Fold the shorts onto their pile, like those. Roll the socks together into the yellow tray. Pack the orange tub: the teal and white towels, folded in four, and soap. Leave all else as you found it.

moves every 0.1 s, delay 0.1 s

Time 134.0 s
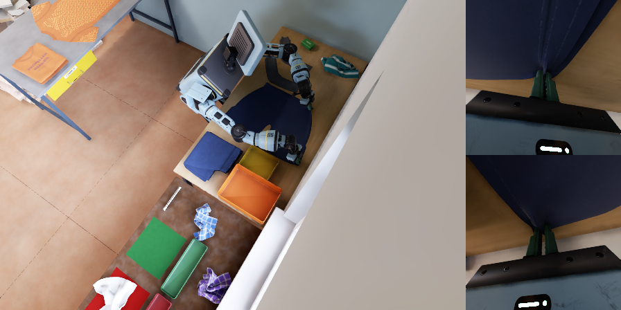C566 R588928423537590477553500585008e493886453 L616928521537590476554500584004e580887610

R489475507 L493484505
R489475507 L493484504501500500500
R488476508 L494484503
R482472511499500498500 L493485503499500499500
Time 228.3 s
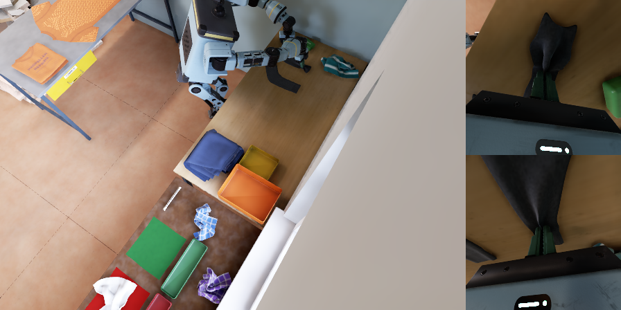C566 R611929616524596484556500583003e545857573 L582930665500600500600500500004e520855707

R499481500 L500480500
R499482500499500501500 L500480500500500501500
R500481500 L500482500
R500482500 L501482500
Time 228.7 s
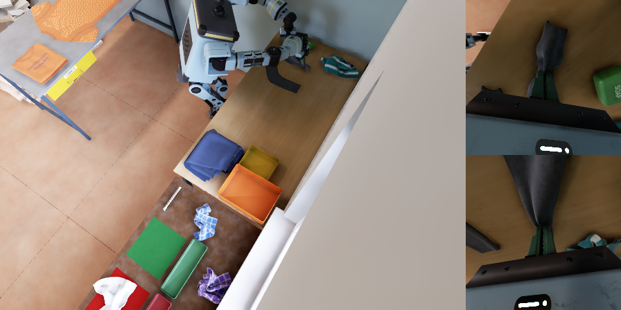C566 R611921616524596483556500583003e546852570 L582921665500600500600500500004e520850709

R500483500 L501482500
R499490500 L500489500
hold
R500500500
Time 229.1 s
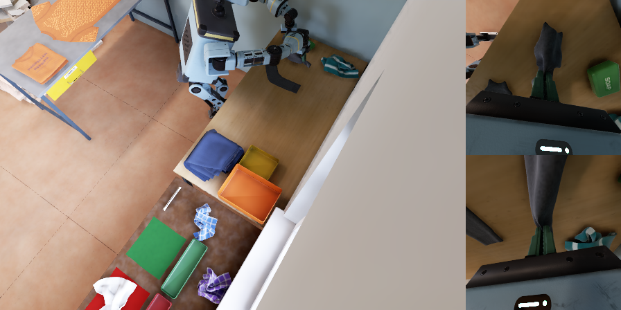C566 R611914616524596483556501583003e547849569 L582914665500600500600500500004e520847710

hold
L500500500
hold
hold
hold
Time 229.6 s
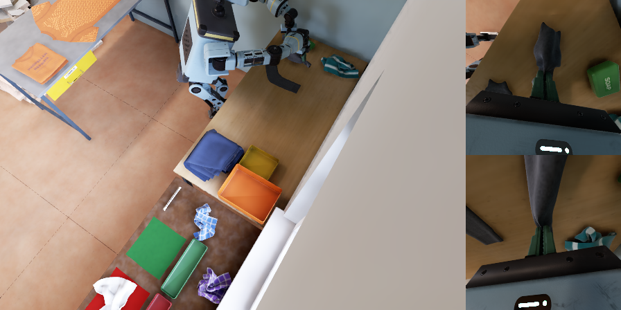C566 R611914616524596483556501583003e547848569 L582914666500600500600500500004e520847710

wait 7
R495493491500498500500 L494493490500498500500e501493499
R490485482500496500500 L488485480500496500500
R488481476500496500500e505483459 L485481475500495500500
R487485476500496500500 L484484475500495501500
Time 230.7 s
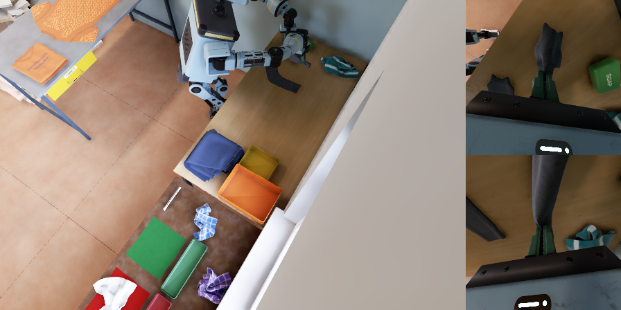C566 R609911613525595484554500584003e548846561 L580911662500600500600500503004e520845710

R485490475 L483490474
R482497473 L481497471500499500500
R480500471 L479500469
R480500471 L478500469e504497490
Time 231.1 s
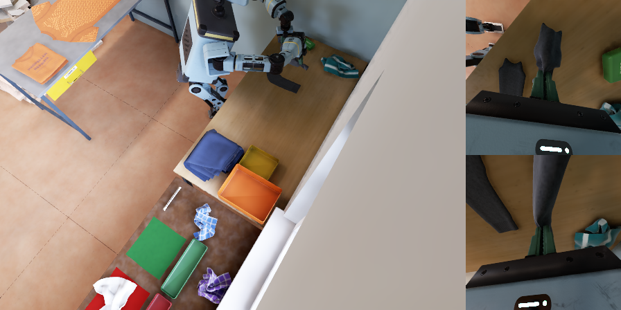C566 R602906602526595485550500586003e549842544 L572906650500600500600500508004e521843708

R481500471 L479500470
R481500471 L479500470
R481501471e490495467 L479501469
R480501471 L479500469
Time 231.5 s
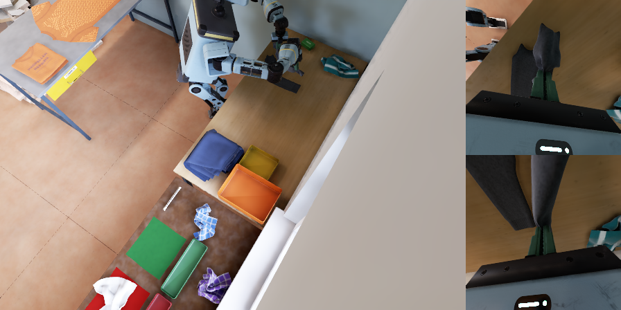C566 R593906589526595485550500586003e545841528 L562906636500600500600500508004e523842702

R480500471 L479500469
R481500471 L479500470
R481500471 L479500470
R482501474 L481501472
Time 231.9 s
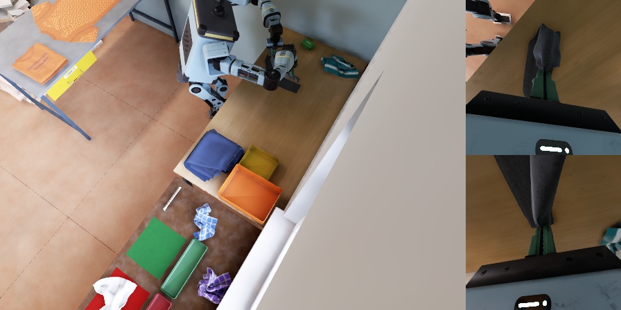C566 R585906576526595485551500586003e540840514 L552906623500600500600500508004e525843695

R489507484 L488507482e503501486
R497513495e498503496 L496513494
R500516500e501504501 L500516501
R501515502e501505502 L501516502
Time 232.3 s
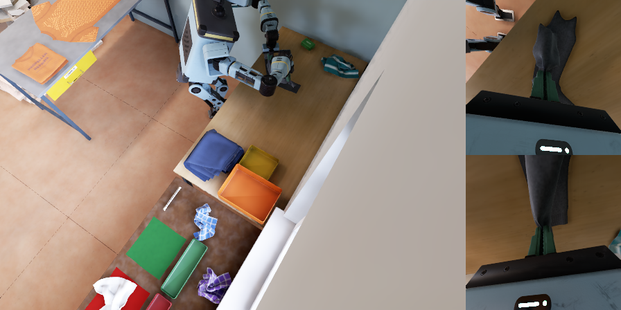C566 R580909568526595485551500586003e536841507 L547909615500600500600500508004e526844689

R503514502 L503514503
R507512504 L506511504
R507512505 L507512506
R507511505 L508512506
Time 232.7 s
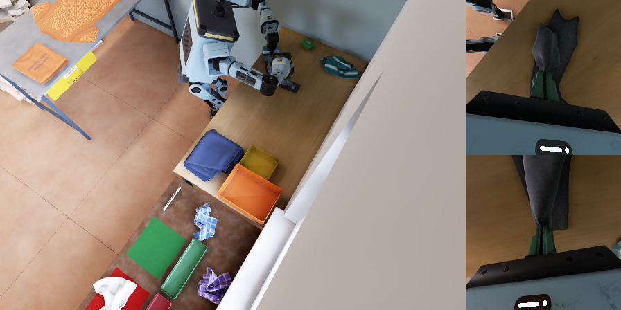C566 R581916569526595485551500586003e537843509 L548916616500600500600500508004e526847689

R507511505 L508511505
R507511505 L507511505
R506510503 L505511504
R503509503 L503510503
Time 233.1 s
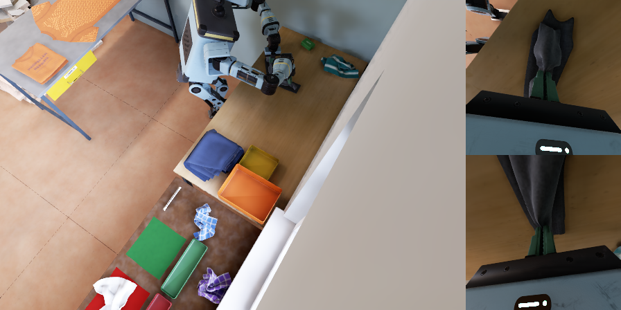C566 R584920572526595484551500586003e539846513 L551921618500600500600500508004e526850689

R502509502 L502509502
R502509502 L502509502
R503510501 L502510502
R503509501 L502509502
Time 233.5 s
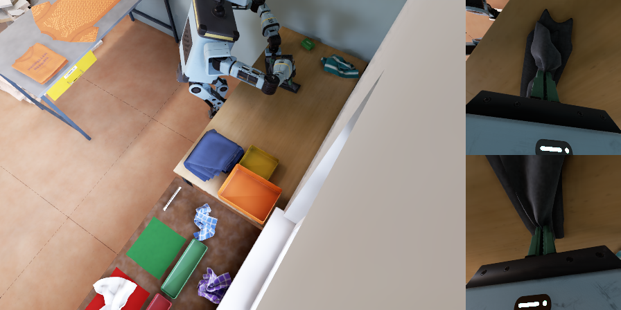C566 R586925573526595485551500586003e539848515 L553925619500600500600500508004e525853690

R501505501 L502505501
L501502500
hold
hold
